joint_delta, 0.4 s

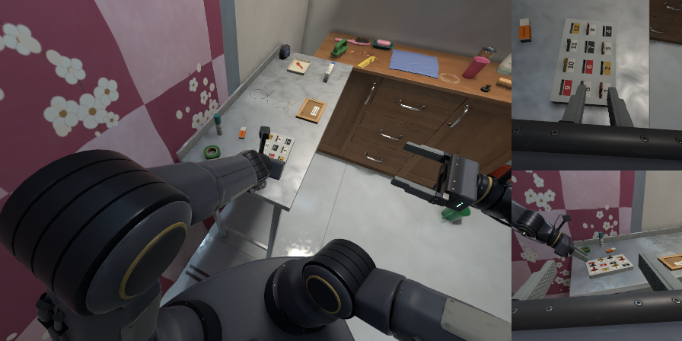R joints -18 -47 -75 109 29 82 74, 210 -435 243, 79 60 -7, 60 -80 -1, 110. L joints -73 46 -28 106 149 -3 43, 420 -197 91, 54 -45 -71, -64 -77 0, 28. Torso joints 461. Camera 40 -25 616, 56 -18 -81, -31 -95 0

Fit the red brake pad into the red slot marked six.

L493546489485507527517500
